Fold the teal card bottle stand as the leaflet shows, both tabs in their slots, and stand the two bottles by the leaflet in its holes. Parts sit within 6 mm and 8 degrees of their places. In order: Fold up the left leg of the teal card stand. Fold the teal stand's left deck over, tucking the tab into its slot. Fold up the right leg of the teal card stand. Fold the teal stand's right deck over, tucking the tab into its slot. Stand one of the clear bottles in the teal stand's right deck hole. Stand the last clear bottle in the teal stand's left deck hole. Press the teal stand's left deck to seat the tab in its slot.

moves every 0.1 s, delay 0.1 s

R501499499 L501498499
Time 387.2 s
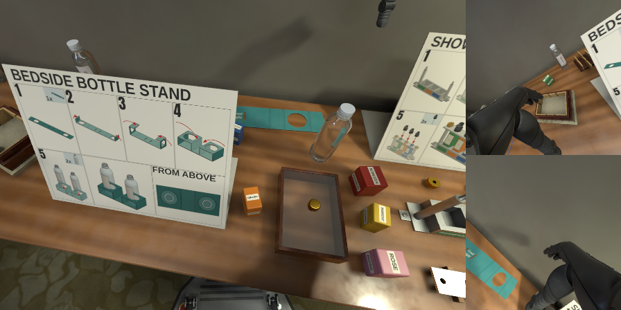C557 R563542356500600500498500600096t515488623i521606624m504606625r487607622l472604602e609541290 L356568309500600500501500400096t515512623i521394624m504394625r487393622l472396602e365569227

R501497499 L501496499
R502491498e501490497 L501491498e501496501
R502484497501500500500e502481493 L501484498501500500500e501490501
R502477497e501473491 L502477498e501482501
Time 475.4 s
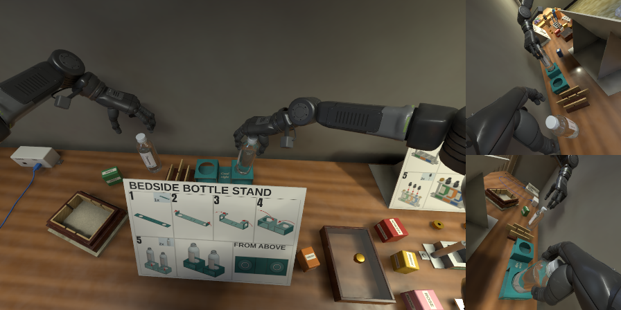C550 R514627361486599506408485536047t515514624i523575625m506576625r490542556l478542551e599559303 L424615371500600500401500488084t515503624i524404626m506404625r490460566l478461560e394559296

hold
R503501498500500500500
R502495498500500501500
R498491500499500499500
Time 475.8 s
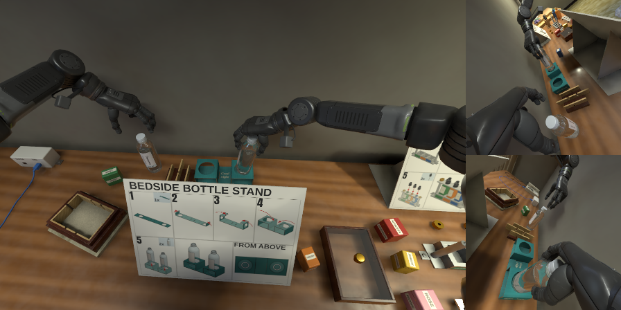C550 R514627361486599506408485536047t515514624i523575625m506576625r490542556l478542551e599559303 L424615371500600500401500488084t515503624i524404626m506404625r490460566l478461560e394559296

R492489502498500495500
R487488504497500490500e475478515
R486490504496500487500e468477517 Le501501500
R490493503497500491500e476484512
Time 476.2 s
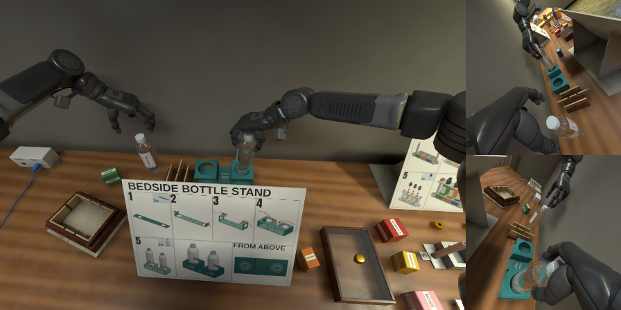C550 R511624361494600502407494536047t515514624i523575625m506576625r490542556l478542551e595554305 L423615370500600500401500488084t515503624i524404626m506404625r490460566l478461560e393558295

hold
R501499499
R502498498500500500500
hold
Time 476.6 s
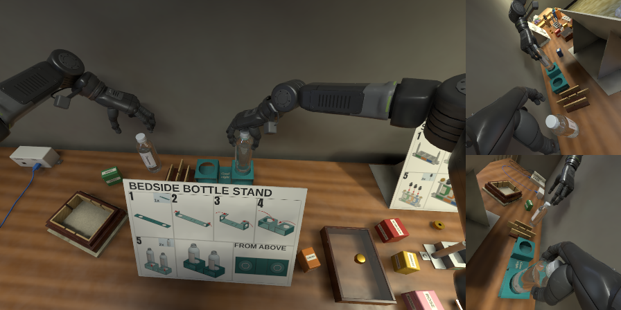C550 R510623362500600500407500537047t515514624i523575625m506576625r490542556l478542551e590550308 L424615370500600500401500488084t515503624i524404626m506404625r490460566l478461560e394559295

R500497499
hold
R503497498501500502500
R509498494503500507500
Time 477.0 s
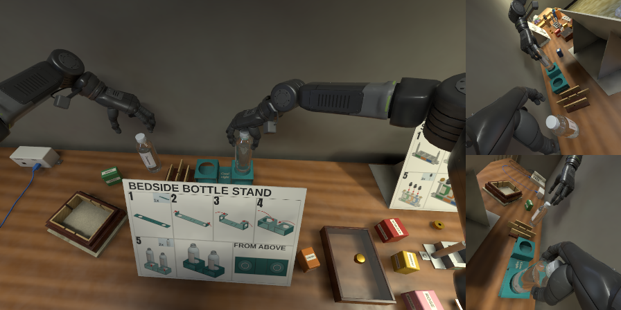C550 R509623362500600500407500536047t515514624i523575625m506576625r490542556l478542551e590550308 L424615370500600500401500488084t515503624i524404626m506404625r490460566l478461560e393559295

R514499492504500511500
R516502492505500512500
R512505494504500510500
R507508496
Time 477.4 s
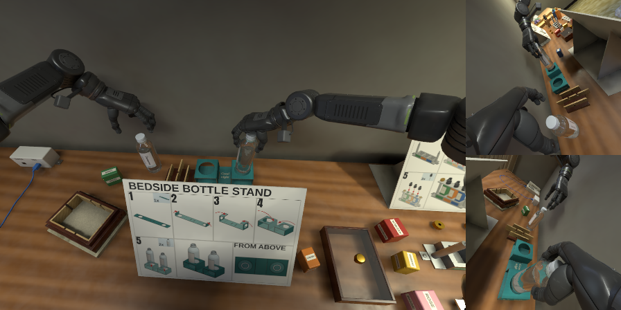C550 R513624360487599505408486536047t515514624i523575625m506576625r490542556l478542551e598555304 L424615370500600500401500488084t515503624i524404626m506404625r490460566l478461560e393559295

R504508498
R504504498
R503503498499500499500
R500506498499500497500t500519498i500490499m500489497r500501499
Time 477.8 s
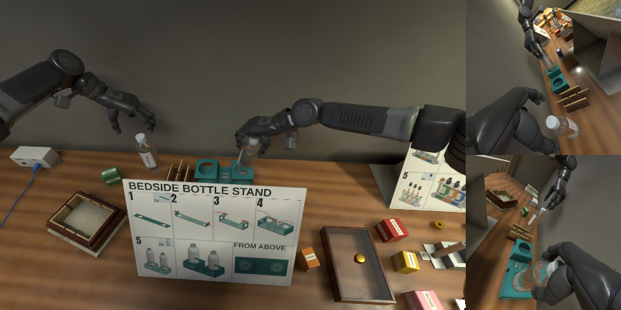C550 R515626360484598507408483536047t515514624i523575625m506576625r490542556l478542551e601559301 L424615370500600500401500488084t515503624i524404626m506404625r490460566l478461560e394559295

R498508500499500497500
R498504500499500498500
hold
hold
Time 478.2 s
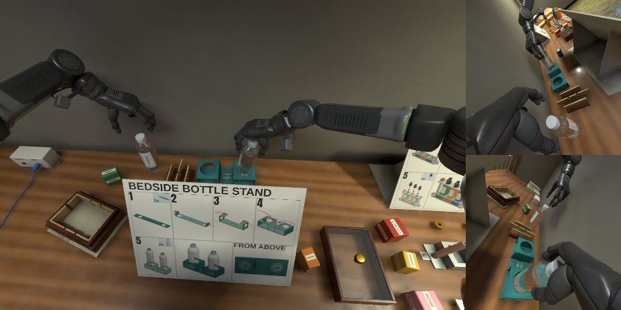C550 R514629360487599505408486536047t514513625i524574626m506576625r490543556l478542551e599559302 L424615370500600500401500488084t515503624i524404626m506404625r490460566l478461560e393559295

hold
hold
hold
R492503502498500495500
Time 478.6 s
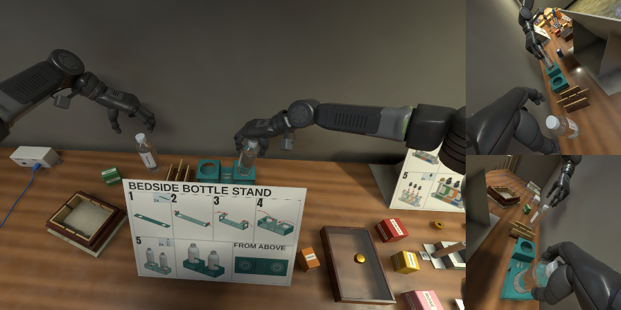C550 R514629360487599505408486536047t514513625i524574626m506576625r490543556l478542551e599559303 L423615370500600500401500488084t515503624i524404626m506404625r490460566l478461560e393559295

R485508505496500490500t502521497
R484512505496500489500e466491518
R490514503498500492500
R496512501
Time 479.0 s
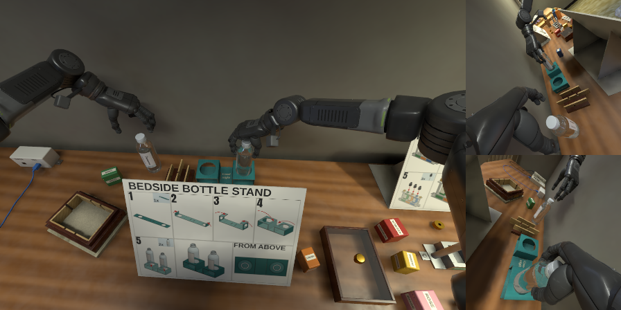C550 R510633361498600500407498536047t514513625i524574626m506576625r490543556l478542551e591557307 L424615370500600500401500488084t515503624i524404626m506404625r490460566l478461560e394559295

R500509499500500499500
R502504498
hold
R500498499
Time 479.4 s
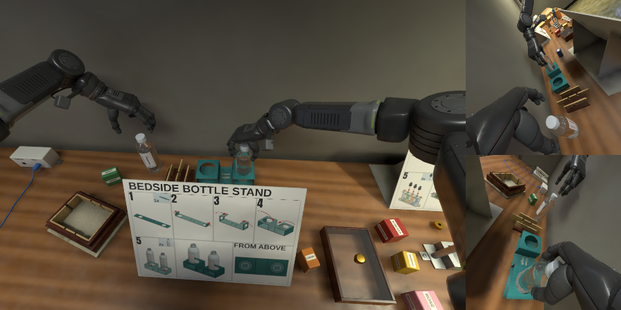C550 R510637361500600500407500536047t515513625i524574626m506576625r490543556l478542551e588558308 L424615370500600500401500488084t515503624i524404626m506404625r490460566l478461560e393559295

hold
R500498499
hold
R501499499t502516498i499493499m500493498 L502500499t500497500i500502500m500503500
Rt501505500i500498500m500497500 L503510501500501500500t500495500i500504500m500505500
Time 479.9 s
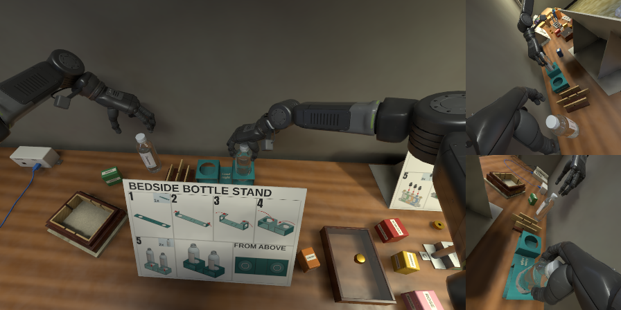C550 R510637361500600500407500536047t515513625i524574626m506576625r490543556l478542551e588559308 L424615370500600500401500488084t515503624i524404626m506404625r490460566l478461560e393559295

R501497499t500499500i500501500m500501500 L503523504t500495500i500504500m500505500
R501488499t499499500i500501500m500501500 L502535503500501500500t500495500i500504500m500505500
R501477499t499499500i500502500m500502500 L502541501t500495500i500504500m500505500
R501464499t500498500i500502500m500502500 L501539499t500495500i500504500m500505500
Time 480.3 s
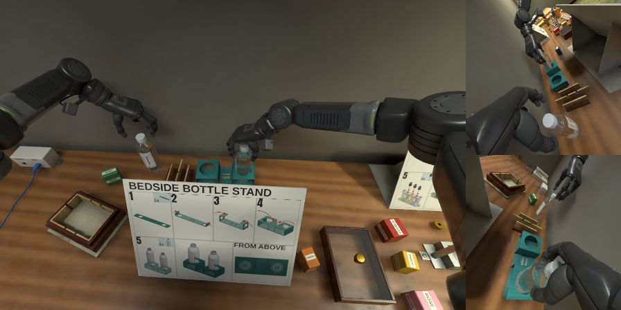C550 R510636362500600500407500536051t515510625i524576626m507577626r490543556l478542551e588558309 L424622372500600500401500489073t515497624i524408626m506409625r490460566l478461560e397563297

R501457498t500496500i500507500m500506500r500499501l500499501e505474499 L501532498t500495500i500504500m500505500
R503453498t500492500i500512500m500511500r500499502l500499504 L501523498t500496500i500504500m500505500
R506453496t500488499i500516499m500515499r500499505l500499503 L501515499t500496500i500504500m500505500
R520459492i499513499m500513499r500499504l501499505 L501507499t500496500i500505500m500505500e506501503
